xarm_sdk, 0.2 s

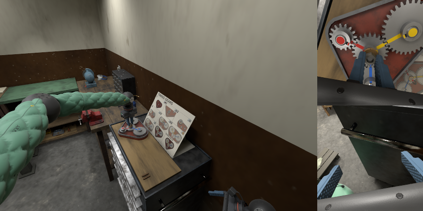R 515 -203 9, 35 74 -57, 92 -40 4, 110. L 1009 270 89, 0 0 -100, 77 -64 0, 18. Base. Camera 154 5 730, 87 5 -49, 6 -100 0
right.set_servo_cartesian([515.0, -203.3, 9.1, 175.5, -55.2, 70.2])
right.set_gripper_position(850)
left.set_servo_cartesian([1009.1, 270.2, 89.0, -179.8, 0.1, 50.4])
left.set_gripper_position(141)
base.move(0.0, 0.0, 0.0)

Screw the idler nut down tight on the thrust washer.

right.set_servo_cartesian([515.0, -203.3, 9.1, 175.5, -55.1, 70.2])
left.set_servo_cartesian([1009.8, 270.4, 89.5, -179.7, 0.2, 22.6])
left.set_gripper_position(2)
